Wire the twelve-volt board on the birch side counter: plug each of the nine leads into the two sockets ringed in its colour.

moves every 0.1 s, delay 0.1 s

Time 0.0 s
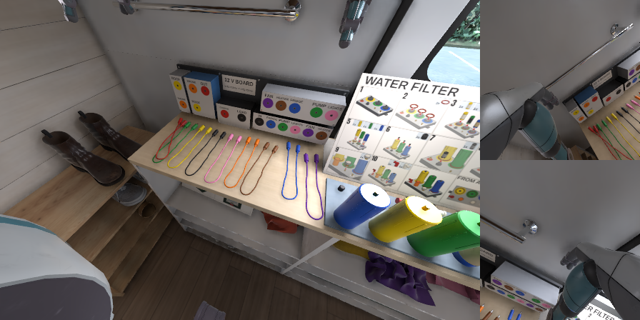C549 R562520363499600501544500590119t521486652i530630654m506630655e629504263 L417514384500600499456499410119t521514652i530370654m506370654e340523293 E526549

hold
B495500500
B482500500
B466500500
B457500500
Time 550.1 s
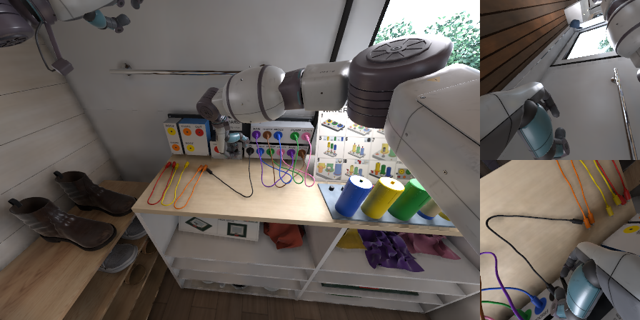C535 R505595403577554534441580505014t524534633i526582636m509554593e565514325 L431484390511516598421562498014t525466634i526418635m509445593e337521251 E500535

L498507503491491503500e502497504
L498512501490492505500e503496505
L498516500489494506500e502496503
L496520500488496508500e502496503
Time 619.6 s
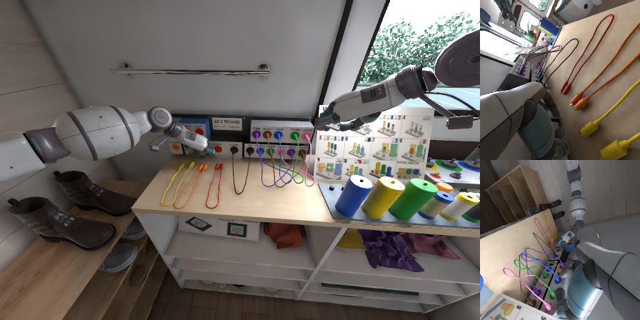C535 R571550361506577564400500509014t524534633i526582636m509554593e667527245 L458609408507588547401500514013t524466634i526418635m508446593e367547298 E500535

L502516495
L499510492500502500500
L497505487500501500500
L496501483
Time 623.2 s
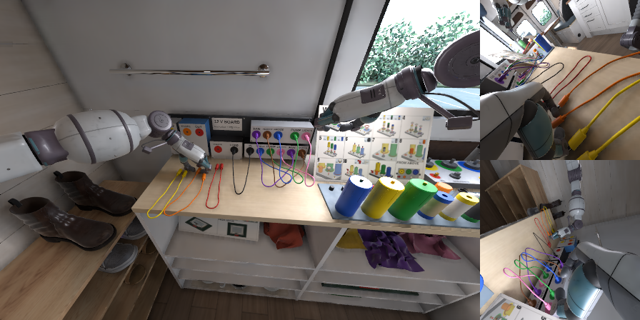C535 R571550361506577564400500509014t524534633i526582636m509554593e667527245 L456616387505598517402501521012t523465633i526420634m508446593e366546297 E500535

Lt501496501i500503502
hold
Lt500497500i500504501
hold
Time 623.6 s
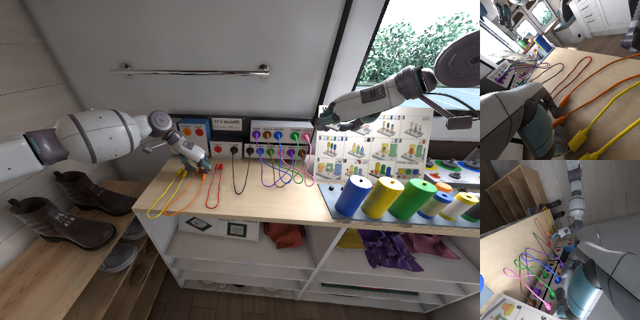C535 R571550361506577564400500509014t524534633i526582636m509554593e667527245 L456616387505598517402501521008t524462633i526422634m508446593e366546297 E500535

Lt500498500i500503501
Lt500498501i500503502
Lt500497501
Li500503502
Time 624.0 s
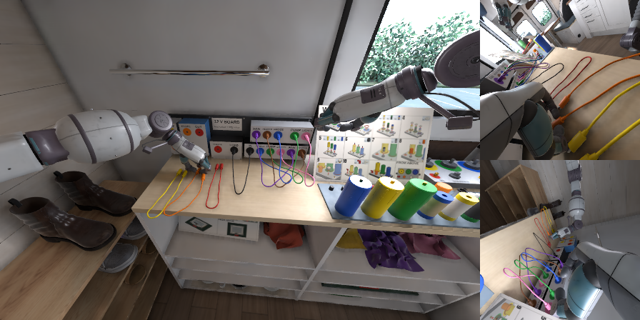C535 R571550361506577564400500509014t524534633i526582636m509554593e667527245 L456616387505598517402501521004t524460633i527426634m508446593e366546297 E500535

Lt500496500i500503501
Lt501500499i500500501m500500499
Lt501498499i500501500m500500497
Lt501496498i500503499m500501496
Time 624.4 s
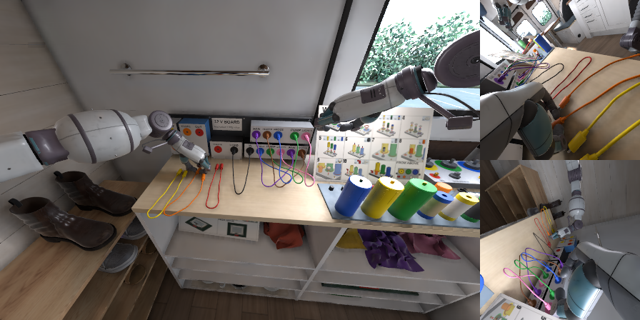C535 R571550361506577564400500509014t524534633i526582636m509554593e667527245 L456616387505598517402501521002t523458633i527427634m508446593e366546297 E500535

Lm500500496
Li500504500m500500496
Lt501497499m500500496
Lm500500496
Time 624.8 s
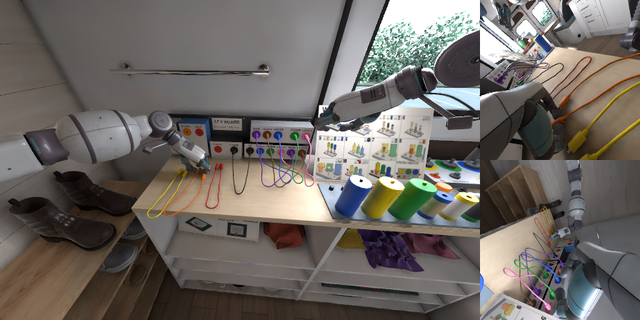C535 R571550361506577564400500509014t524534633i526582636m509554593e667527245 L456616387505598517402501521001t524457632i527427633m508446587e366546297 E500535

hold
Lm500500496
Lt500498500i500502500m500500499
L498506500t500501500i500501500m500500502
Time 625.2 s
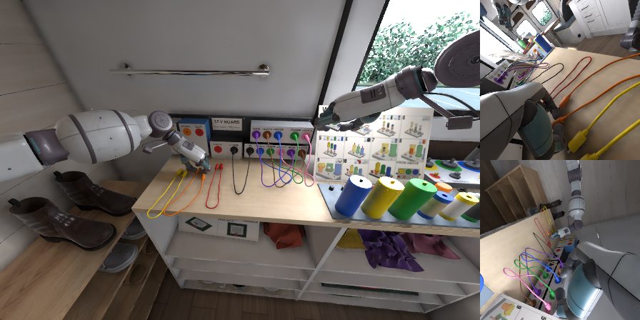C535 R571550361506577564400500509014t524534633i526582636m509554593e667527245 L456616387505598517402501521001t524457632i527427633m508446583e366546297 E500535

L498505500i500499500
L498503500
L498502500t500501500i500499500
L499501500t500502500i500499500
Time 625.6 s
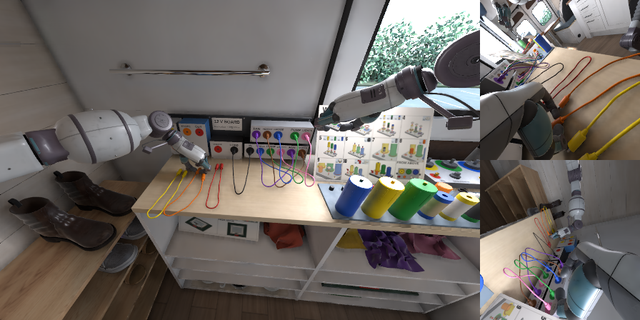C535 R571550361506577564400500509014t524534633i526582636m509554593e667527245 L456616387505599516402501521002t523458632i527426633m508446586e366546297 E500535

L499500500t500507501i499495501
L500499500t501509502i499492502m500500503
L500498499500498500500t501506501i499491502m500500505
L501499498499495500500i499492502m500500506
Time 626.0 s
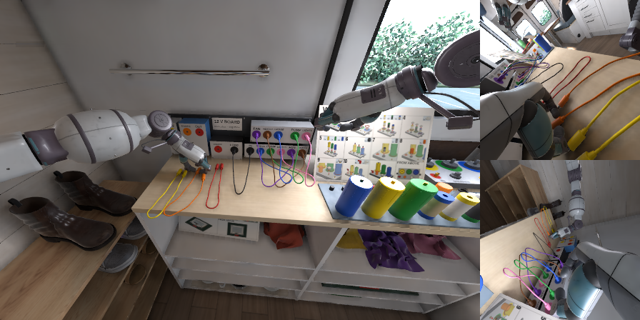C535 R571550361506577564400500509014t524534633i526582636m509554593e667527245 L456616387504599517402501521010t524464633i526421633m508446586e366546297 E500535

L501501498499494500500i499495502
L500503498500496500500
L499504499m500500501
hold
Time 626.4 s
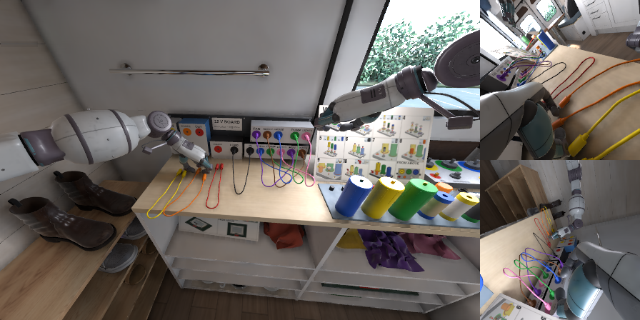C535 R571550361506577564400500509014t524534633i526582636m509554593e667527245 L456615386503599516401501515015t524466633i526415635m508446592e365545296 E500535

Lt500499500i500499501
Lt500497500i500502501
Lt500496500i500504500
Li501505500
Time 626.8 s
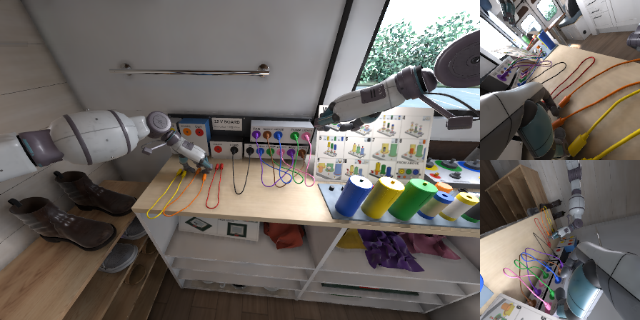C535 R571550361506577564400500509014t524534633i526582636m509554593e667527245 L456615386504599516401501515014t524465633i525415635m508446593e365545296 E500535

L499504500500500501500
L499504500i500504501
Li500504501
Lt500504500i500504501
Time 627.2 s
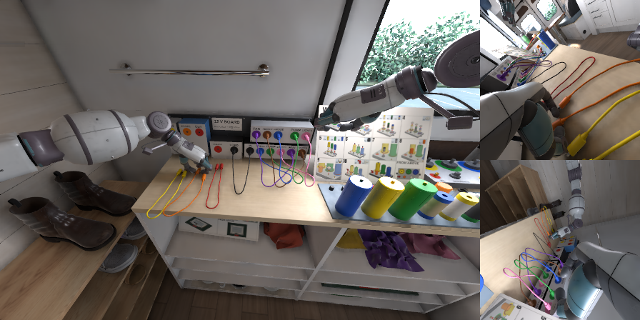C535 R571550361506577564400500509014t524534633i526582636m509554593e667527245 L456615386503599516401501515009t524462633i526420634m508446593e365545296 E500535

Li500504501
Li500504501
Li500504501
Li500504501
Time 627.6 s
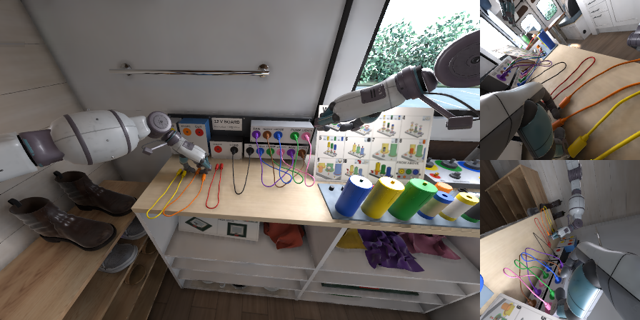C535 R571550361506577564400500509014t524534633i526582636m509554593e667527245 L456615386503599516401501515010t524466633i527424635m508446593e365545296 E500535

Li500504501
Li500504501
Li500504501
Li500504501
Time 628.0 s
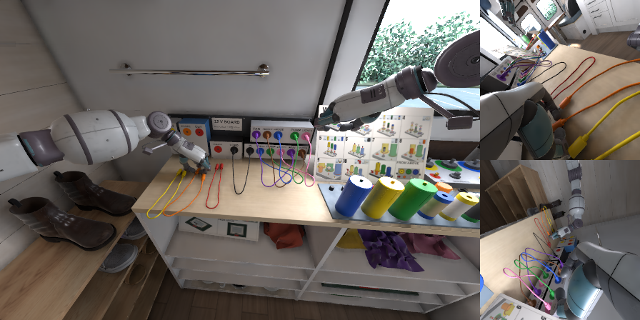C535 R571550361506577564400500509014t524534633i526582636m509554593e667527245 L456615386503599516401501515008t524466633i527430635m508446593e365545296 E500535

Li500504501
Li500499501
Lt500497500i500501500m500500499
Lt500495499i500502499m500500496
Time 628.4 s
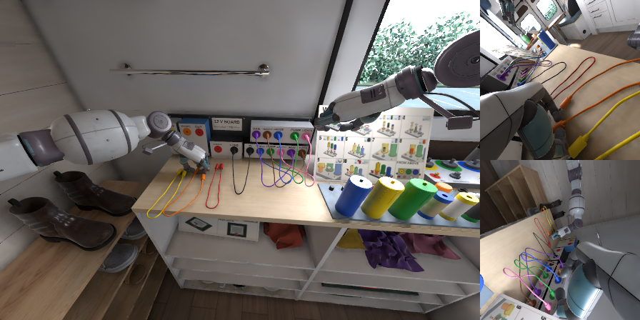C535 R571550361506577564400500509014t524534633i526582636m509554593e667527245 L456615386503599516401501515006t524466633i528433635m508446593e365545296 E500535

Lt500494498i500504498
Lm500500496
Lt500495499i501505499m500500496
Lm500500496
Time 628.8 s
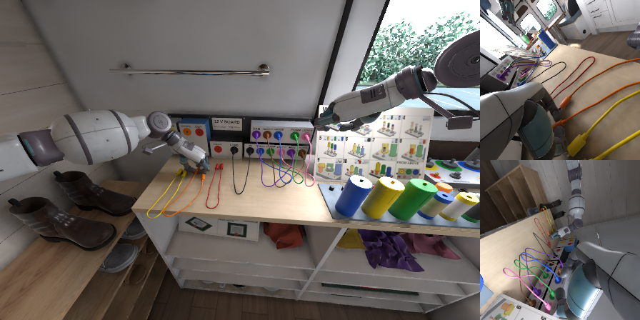C535 R571550361506577564400500509014t524534633i526582636m509554593e667527245 L456615386503599516401501515003t524462633i528433634m509446589e365545296 E500535

Li501506499m500500496
Lm500500496
hold
Li501505498m500500496
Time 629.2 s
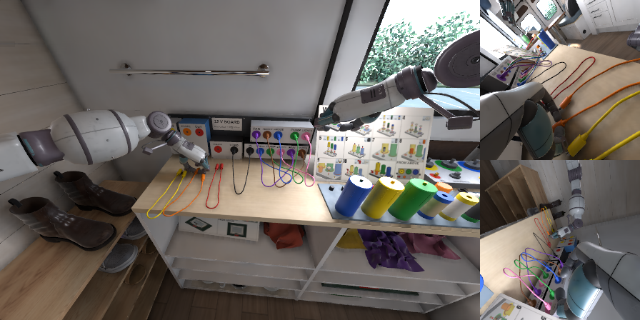C535 R571550361506577564400500509014t524534633i526582636m509554593e667527245 L456615386503599516401501515003t524462633i528433635m509446583e365545296 E500535

hold
hold
Lm500499499
Lt500497499i500503499
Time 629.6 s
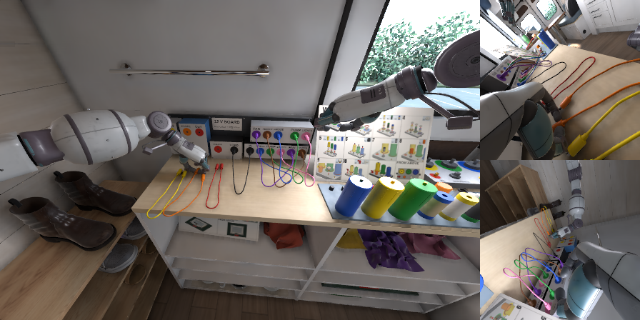C535 R571550361506577564400500509014t524534633i526582636m509554593e667527245 L456615386503599516401501514003t524462633i528433635m509445579e365545296 E500535

Lt500499500i500501500m500500501
Lt500501500i500499500m500501501
hold
Lt500502500i500499500
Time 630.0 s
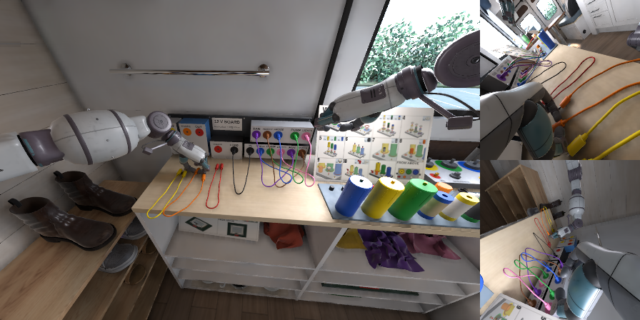C535 R571550361506577564400500509014t524534633i526582636m509554593e667527245 L456615386503599516401500515004t524463633i528432634m509445580e365545296 E500535

Li500498501
Lt500505500i499495501
Lt500508501i498486501m500500506
Lt500509501i497481501m500500507
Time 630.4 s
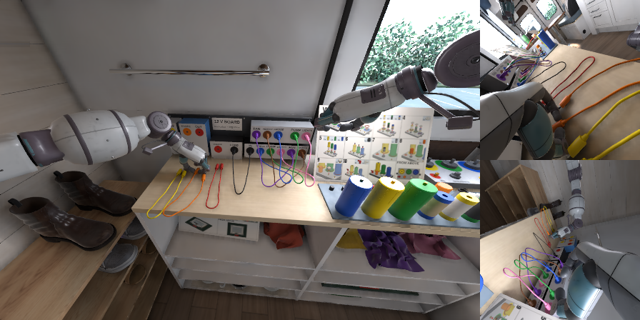C535 R571550361506577564400500509014t524534633i526582636m509554593e667527245 L456616386503599516401500515008t524467633i528431634m509446580e365545296 E500535

Lt500507500i497482501m500500508
L500500500i498487501m500500507
L500493500t500498500i499498502m500500506
L500486500t500496500i500502501
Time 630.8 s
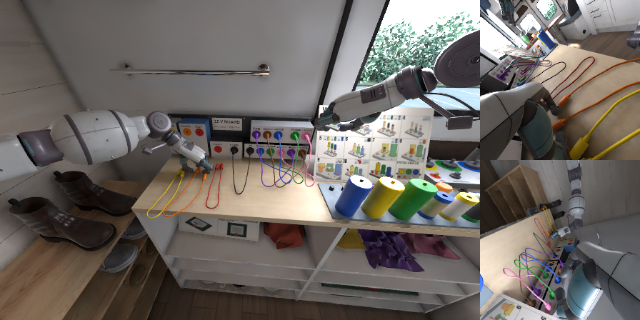C535 R571550361506577564400500509014t524534633i526582636m509554593e667527245 L456615386503599516401500515025t524474633i525411634m509446590e365545296 E500535

L500481500t500495500e498489498
L500482500t501495500i501505500
L500487500t500497500
L500494500t500498500
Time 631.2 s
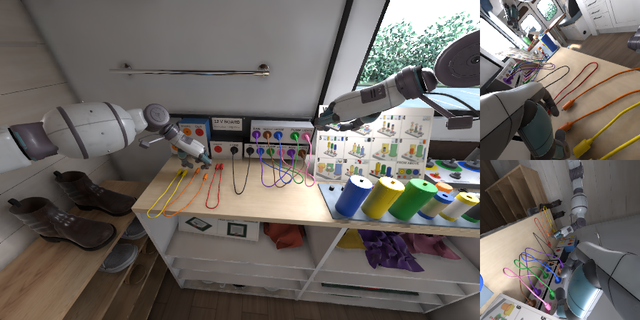C535 R571550361506577564400500509014t524534633i526582636m509554593e667527245 L456608386503599516401500515016t524468633i526417635m509446593e364542295 E500535

L500497500t500498500
Lt501495498i501508497m500500498
Lt500501500i499500500m500499500
Lt500501500
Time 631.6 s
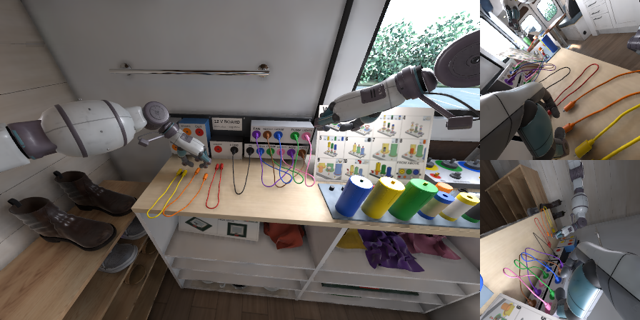C535 R571550361506577564400500509014t524534633i526582636m509554593e667527245 L456607386503599516401500515010t525464632i526422634m509446592e364541295 E500535

Li499496501m500500501
hold
L500500501501500500500
L500500503503500499500
L500500506507501499500
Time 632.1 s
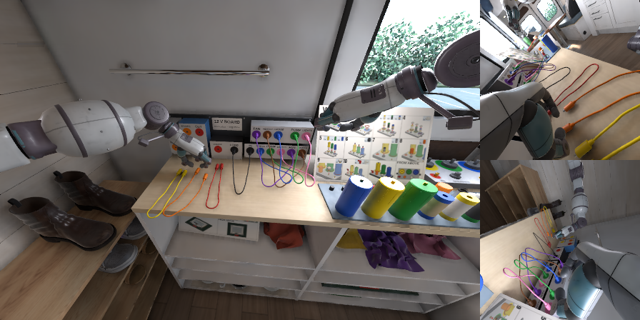C535 R571550361506577564400500509014t524534633i526582636m509554593e667527245 L456607386503598517401500515014t524466633i526418635m509446593e364541295 E500535

L501500509512502498500
L501501511516503498500
L500503511517504497500e489507488
L500507510516503497500e491508490
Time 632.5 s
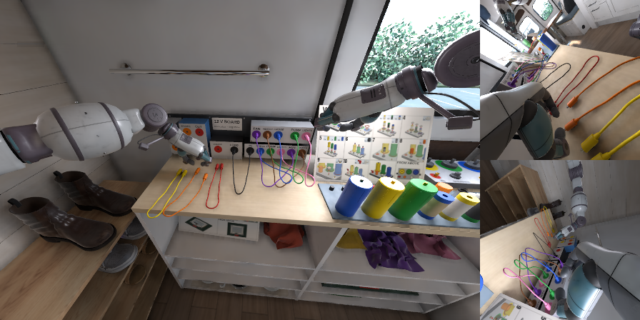C535 R571550361506577564400500509014t524534633i526582636m509554593e667527245 L456607391506594534402500518014t524466633i526418635m509446593e361544292 E500535

L500511508512502498500e494510493
L500516505507501499500e497511496
L500517502503501499500e498509497
L499513496
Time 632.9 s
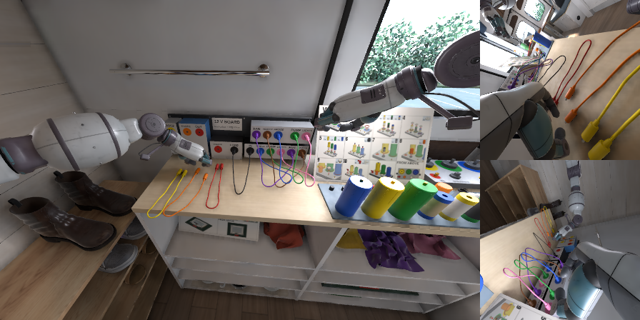C535 R571550361506577564400500509014t524534633i526582636m509554593e667527245 L457612394510588547402500521014t524466633i526418635m509446593e359548290 E500535

L498508489
L497502484
L496501481i500499501
L495501481
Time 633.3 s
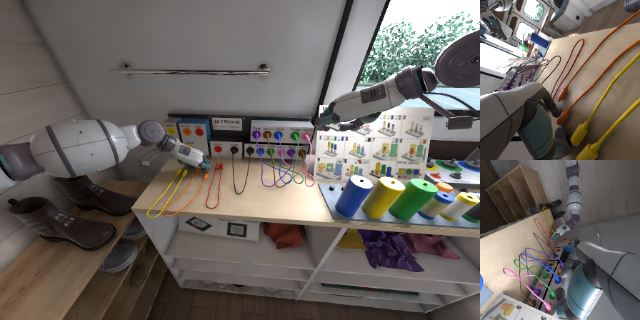C535 R571550361506577564400500509014t524534633i526582636m509554593e667527245 L456615390510588547402500521014t524466633i526418635m509446593e357548287 E500535

L496501482
L497501486e492497490
L499501492e496497495
L500501500t500499501e500499500
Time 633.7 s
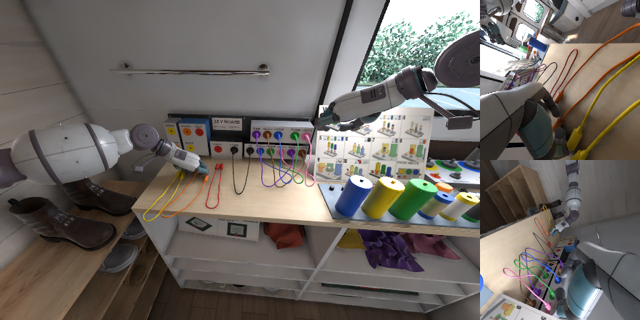C535 R571550361506577564400500509014t524534633i526582636m509554593e667527245 L454614383510588547402500521014t524466633i526418635m509446593e353548282 E500535

L501501506e503500504
L502501508
hold
hold
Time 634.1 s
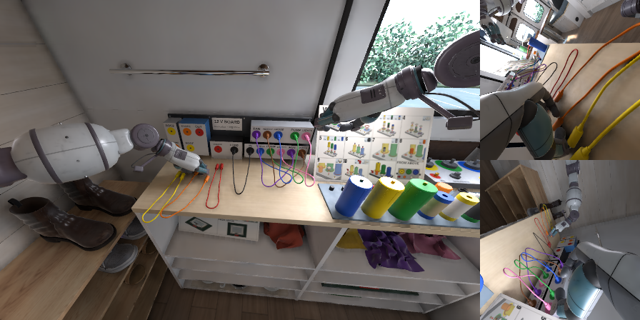C535 R571550361506577564400500509014t524534633i526582636m509554593e667527245 L455614385510588547402500521013t524465634i526418635m509446593e354548283 E500535

hold
hold
L500501501498500501500
L500502501495500501500
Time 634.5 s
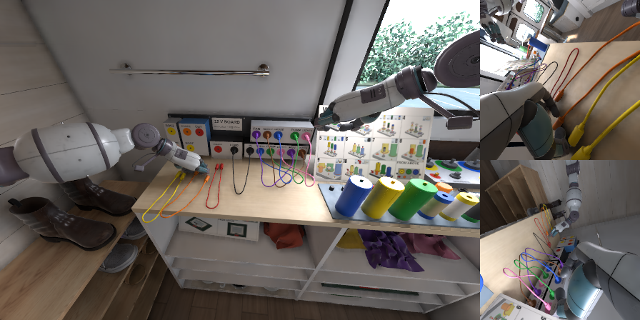C535 R571550361506577564400500509014t524534633i526582636m509554593e667527245 L455614385510588546402500521013t524465634i526418635m509446593e354548284 E500535

L500503501491500502500i499500500
L500505501488500503500
L500506501485501503500
L501507500485501503500t500501499
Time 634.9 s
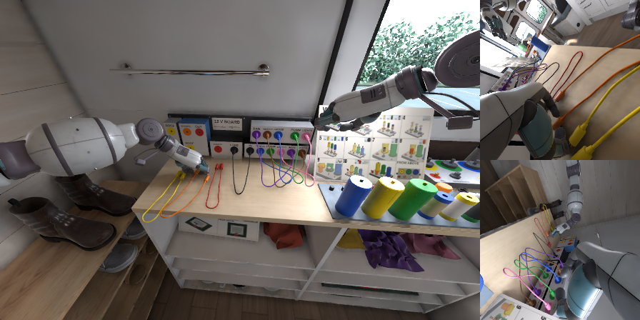C535 R571550361506577564400501509014t524534633i526582636m509554593e667527245 L455615385508594532402501521013t524465634i526418634m509446593e359547289 E500535

L500508500487500503500i499499501e516496518
L500509500490500503500
L499508500494500503500i499498503
L499508499496500502500t501500501
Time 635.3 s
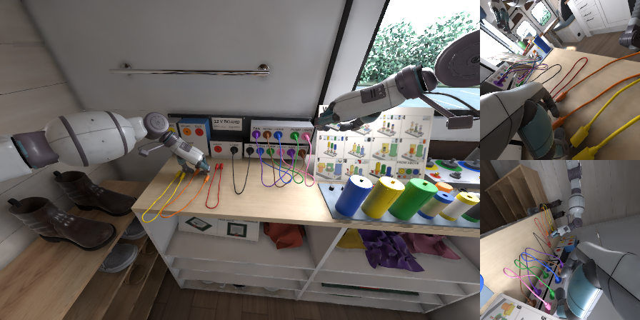C535 R571550361506577564400500509014t524534633i526582636m509554593e667527245 L455615385505598518402501521013t524466632i526419633m509446593e364545295 E500535

hold
Lt500499501i499499503
Lt500496501i500503502
Lt500495500
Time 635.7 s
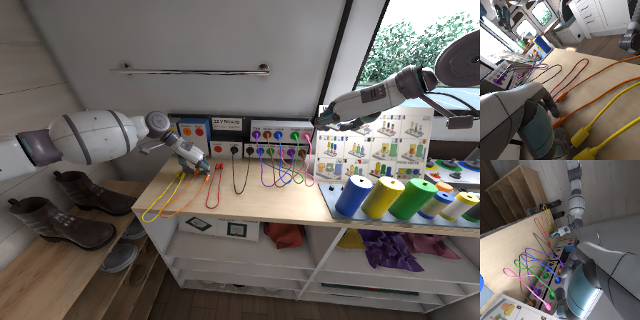C535 R571550361506577564400500509014t524534633i526582636m509554593e667527245 L455615385505599516402501521012t524465633i526420634m509446593e364545296 E500535

Li500504501
Li500504501
hold
Lt500499500i500503501
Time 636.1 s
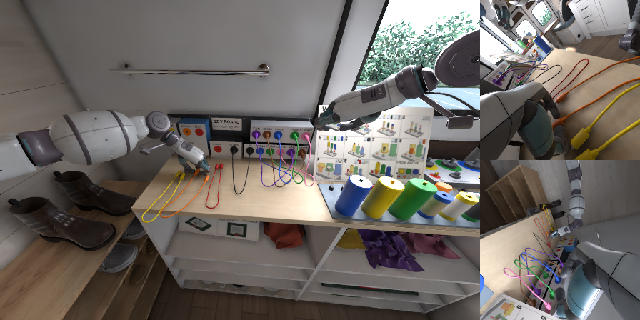C535 R571550361506577564400500509014t524534633i526582636m509554593e667527245 L455615384504599516402501521006t524461633i527424634m509446593e364545296 E500535

Lt500498501i500503502
Lt501497501
Lt501497501i500503502
Lt501500500i500503501
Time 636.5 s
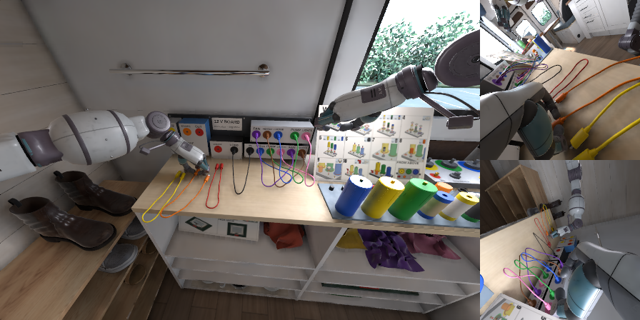C535 R571550361506577564400500509014t524534633i526582636m509554593e667527245 L455615384504599516402501521002t523459633i527426634m509446593e364545296 E500535

Li500500501
Lt501498499i500501500m500500497
Lt501495498i500502499m500501496
hold
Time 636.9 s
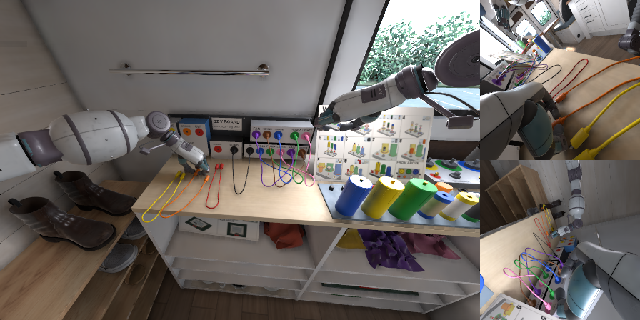C535 R571550361506577564400500509014t524534633i526582636m509554593e667527245 L455616384504599516402501521001t524458632i527427633m509446590e364545296 E500535

Li501503500m500500496
Lm500500496
hold
Lm500500496
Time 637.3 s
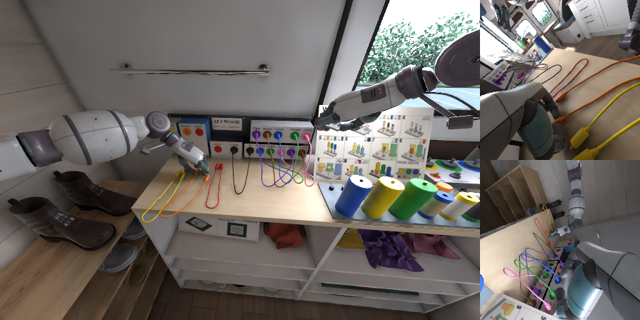C535 R571550361506577564400500509014t524534633i526582636m509554593e667527245 L455616384504599516402501521000t524457632i528427633m509446586e364545296 E500535

L498507500501500500500
L498507499507500499500i500503500m500500496
L498507499514501498500
L497507499518501497500m500499497
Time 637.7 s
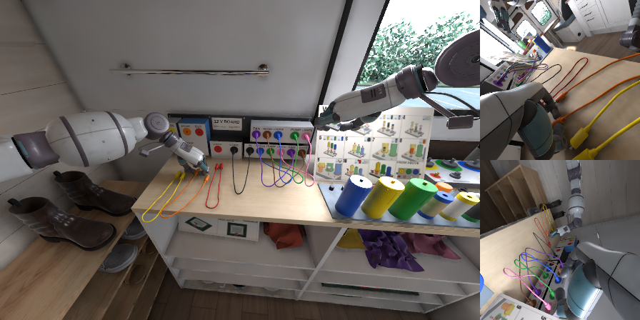C535 R571550361506577564400500509014t524534633i526582636m509554593e667527245 L455615384506597522402501521000t524457632i527427633m509446582e363546294 E500535

L497506500518500497500
L497506500518500497500e481505477
L498506500519500497500i500503501m500499499e482505477
L498506500519500496500e484508478
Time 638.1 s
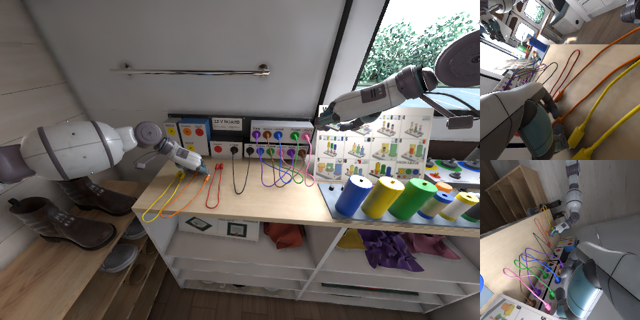C535 R571550361506577564400500509014t524534633i526582636m509554593e667527245 L455615385510589545402500522001t524457632i527427632m509445580e355548286 E500535

L498506500518500496500e485512478
L498506501518500496500e487511480
L499506501518500497500e489510482
L499506501512500498500e493508488
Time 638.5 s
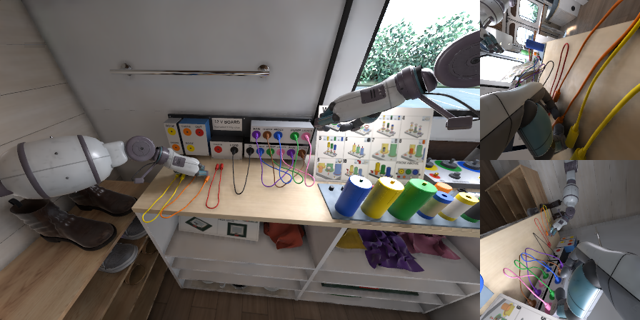C535 R571550361506577564400500509014t524534633i526582636m509554593e667527245 L455614385515572568402500521002t524458632i527427633m509444579e348552276 E500535

Le497505495
hold
hold
hold
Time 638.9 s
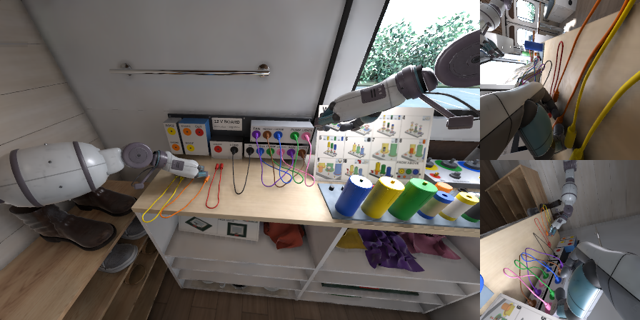C535 R571550361506577564400500509014t524534633i526582636m509554593e667527245 L455614385516569571402500521002t524458632i527427633m509444579e347552274 E500535

hold
L500500502t501491497i501507498m500500501
L499493502t502485494i502513495
L498482501500500500500t502483492i503515493
L497470499499500500500t502486494i503513494m500500499e497486497
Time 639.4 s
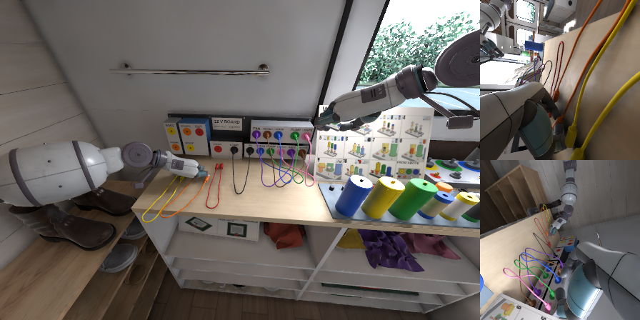C535 R571550361506577564400500509014t524534633i526582636m509554593e667527245 L455612385515569571402500521001t524457633i527428634m509444580e347551273 E500535

L496461497496499501500t502490496i502509496m500499498
L493457496494498501500t501493497i500507497
L489456497493497502500t502492497i500508496m500500499
L484457499493497502500t502490496i501510495e497480496
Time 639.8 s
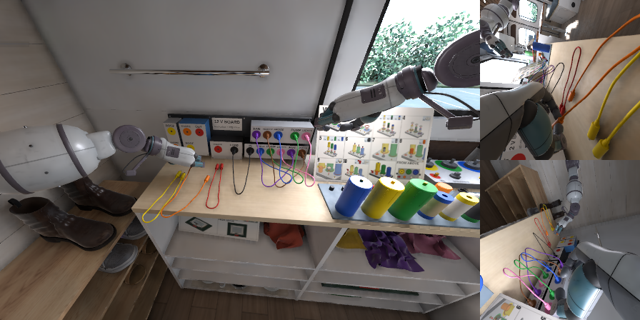C535 R571550361506577564400500509014t524534633i526582636m509554593e667527245 L453599384514572568402500520001t523457633i528428635m509443578e346546273 E500535

L477460503493498501500t502488495i502512494e498481497
L471466505492498501500t502486493i502513493m500500501
L465474508492498501500t503484492i503515491
L462480512493497501500t503483491i503516490
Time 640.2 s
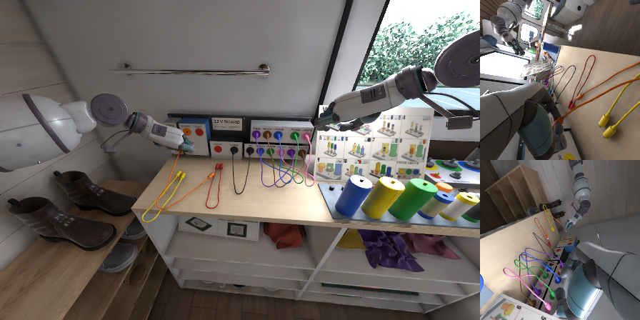C535 R571550361506577564400500509014t524534633i526582636m509554593e667527245 L444583384510579560401500517001t523457633i527428635m509444578e345539271 E500535

L461492517493497501500e502495503
L463503521492497502500e506497510
L471517525492497502500t503485493i503515492e510501516
L480529526493498501500t503483491i503516490e513506521
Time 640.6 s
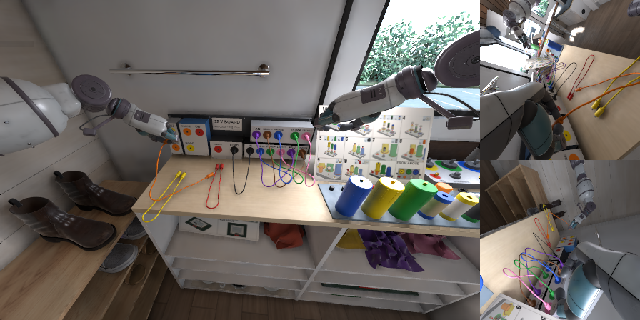C535 R571550361506577564400500509014t524534633i526582636m509554593e667527245 L429579390507585552401500513000t523457633i527428635m509444579e346537272 E500535

L489536526494498501500
L494539524494498501500
L499535522496498501500
L501532518497498501500
